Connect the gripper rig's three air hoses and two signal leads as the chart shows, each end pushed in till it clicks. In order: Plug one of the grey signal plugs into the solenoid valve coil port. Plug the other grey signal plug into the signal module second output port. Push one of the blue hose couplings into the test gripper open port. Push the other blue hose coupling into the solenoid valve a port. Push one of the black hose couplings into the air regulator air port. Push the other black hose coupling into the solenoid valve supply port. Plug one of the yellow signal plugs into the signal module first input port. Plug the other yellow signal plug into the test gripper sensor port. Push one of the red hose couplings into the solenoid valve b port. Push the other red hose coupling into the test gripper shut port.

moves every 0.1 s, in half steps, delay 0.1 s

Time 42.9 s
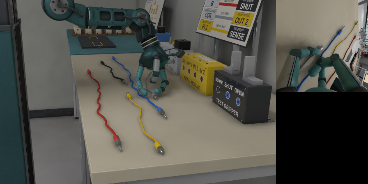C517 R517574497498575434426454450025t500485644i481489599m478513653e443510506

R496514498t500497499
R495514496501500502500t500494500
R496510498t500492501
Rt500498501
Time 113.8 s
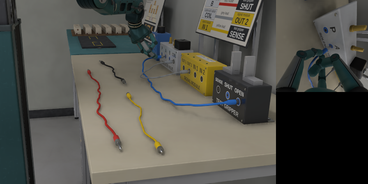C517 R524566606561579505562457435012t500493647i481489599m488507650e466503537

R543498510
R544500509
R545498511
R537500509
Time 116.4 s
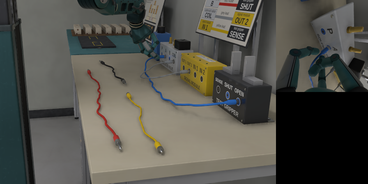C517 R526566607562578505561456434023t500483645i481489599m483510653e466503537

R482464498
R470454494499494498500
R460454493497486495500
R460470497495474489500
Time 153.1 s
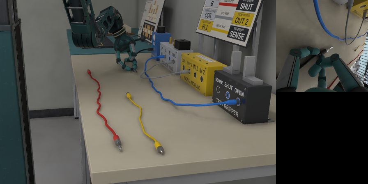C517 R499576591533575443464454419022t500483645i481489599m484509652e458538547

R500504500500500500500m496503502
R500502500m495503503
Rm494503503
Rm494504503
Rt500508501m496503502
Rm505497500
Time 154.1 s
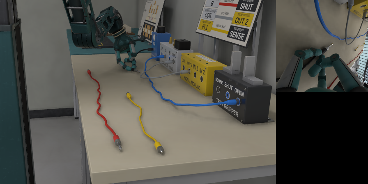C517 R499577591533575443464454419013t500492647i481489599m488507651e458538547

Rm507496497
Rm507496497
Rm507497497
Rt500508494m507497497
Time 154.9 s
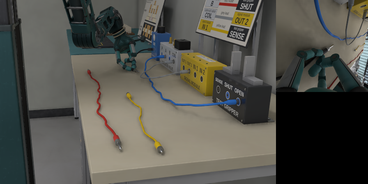C517 R499577591533575443464454419012t500494647i481489599m487508651e458538547

R498488501500498500500
R492482505500490500500
R484482508500478500500
R477482513500464500500
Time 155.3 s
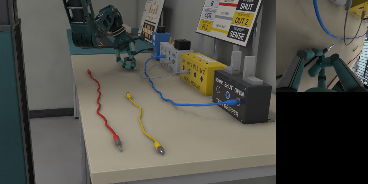C517 R499574592535575444466454418012t500494647i481489599m487508651e458538547

R476480518500456500500
R482474524500454500500
R489470527500452500500
R491474530498452501500
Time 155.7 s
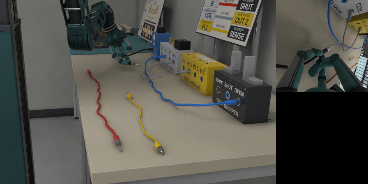C517 R494570596550575457492454411012t500494647i481489599m487508651e454540543

R494480530498452501500
R498486530500452500500
R501490531500452500500
R506494532502452499500
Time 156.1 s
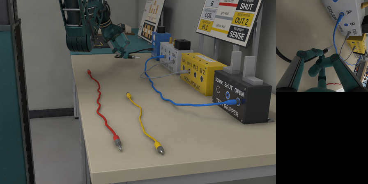C517 R493565603562575477525454415012t500494647i481489599m487508652e453541541

R512498533502452499500
R519506533499454503500
R526512533498456508500
R525514524498468511500
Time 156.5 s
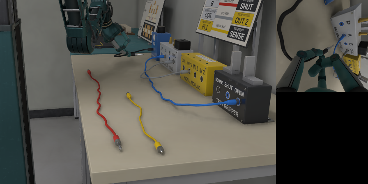C517 R496565611566575501553454429012t500494647i481489599m487508652e455541539

R520514516499480513500
R513510508499488510500
hold
R500500500501498502500
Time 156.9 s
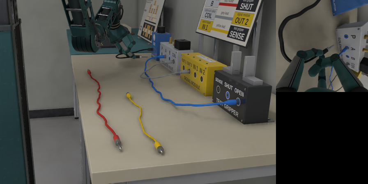C517 R500568615559580511568458440012t500494647i481489599m487508652e459540540

R500500500
hold
hold
hold
R512498504
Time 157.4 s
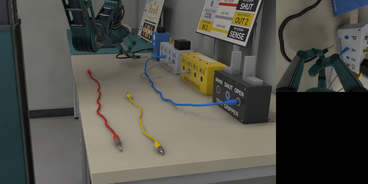C517 R500568615558581512569459441012t500494647i481489599m487508652e459540540

R526494507499498498500
R536492508501496497500
R539494508501496497500
R542492509501496497500
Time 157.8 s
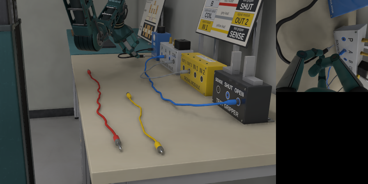C517 R505567616559580513570458442012t500494647i481489599m487508652e461539542

R542492509501496497500
R534494509
R523498506500498500500
R517500504
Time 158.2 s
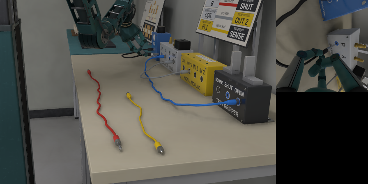C517 R513566618560579514570457443012t500494647i481489599m486508652e465537545

R513500501
R510500501
R508500502
R507498503
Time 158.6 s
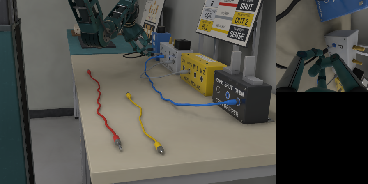C517 R516566619559579515571457444012t500494647i481489599m486508652e467537545

R506498501
hold
hold
R500500500
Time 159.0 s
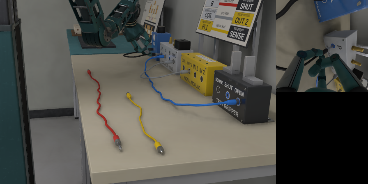C517 R517566619560579515571457444012t500494647i481489599m486508652e468536546

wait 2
R507500503
R514500503
R517500504501500497500
R519500504
R522500505
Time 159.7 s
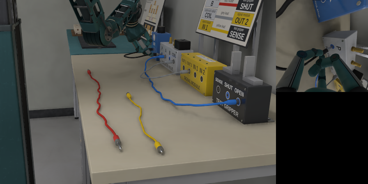C517 R519566620560579514571457444012t500494647i481489599m486508652e469536546

R523500506
R523498506
R528498506
R530500506
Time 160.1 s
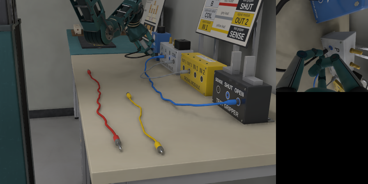C517 R521566620560579514571457444012t500495647i481489599m486508651e470535547

R536498508
R536500508
R532500508
hold
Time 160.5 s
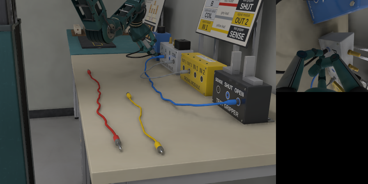C517 R524566621559579514571457444013t500495646i481489599m486508651e472534548

hold
R517500504
R506500501
R497500499
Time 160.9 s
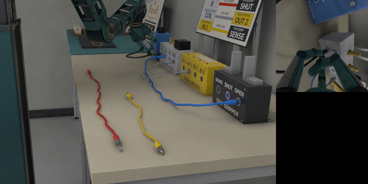C517 R524566621560579514571457444013t500494646i481489599m486508651e472534548

R492500498
R493500497
hold
R496500498
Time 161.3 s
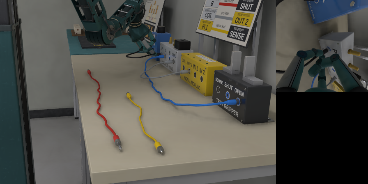C517 R523566621561578515570456443012t500495646i481489599m486508652e470535547

hold
Rt500494499m496503500
Rt500492501m495503499
Rt500492501
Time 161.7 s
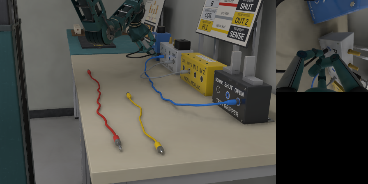C517 R523566620561578515570456443013t500495646i481489599m485508652e470535547

Rt500492500m497502500
Rt500492500m500500501
Rt500495500m501499501
Rt500499499
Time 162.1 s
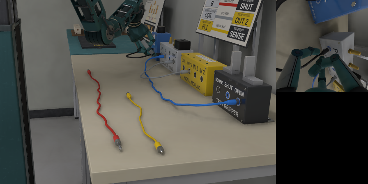C517 R522566620560578515570456444023t500484646i481489599m481511652e470535547

Rt500501499
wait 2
R497494499
R496488501
R494486499
